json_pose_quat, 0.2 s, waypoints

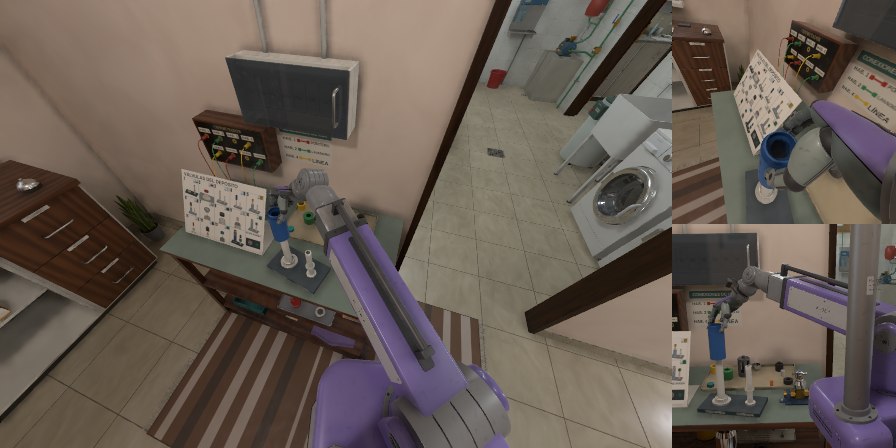R 540 410 314, -23 37 -90, 87 49 -2, 51, tips 14 12 123, 24 78 123, 6 79 123, -8 29 64, -17 31 56. Base. Head 4 49. Camera 34 178 863, 65 4 -76, 7 -100 0
{"arm": {"position": [0.540, 0.410, 0.314], "rotation": [0.199, -0.493, -0.840, -0.105], "gripper": 0.051, "thumb": [0.014, 0.012, 0.123], "index": [0.024, 0.078, 0.123], "middle": [0.006, 0.079, 0.123], "ring": [-0.008, 0.029, 0.064], "little": [-0.017, 0.031, 0.056]}, "base": [0.000, 0.000, 0.000], "head": [0.068, 0.856]}

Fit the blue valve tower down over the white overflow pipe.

{"arm": {"position": [0.540, 0.409, 0.286], "rotation": [0.198, -0.493, -0.840, -0.105], "gripper": 0.036, "thumb": [0.015, 0.027, 0.120], "index": [0.023, 0.071, 0.122], "middle": [0.006, 0.069, 0.121], "ring": [-0.008, 0.029, 0.062], "little": [-0.016, 0.030, 0.058]}}
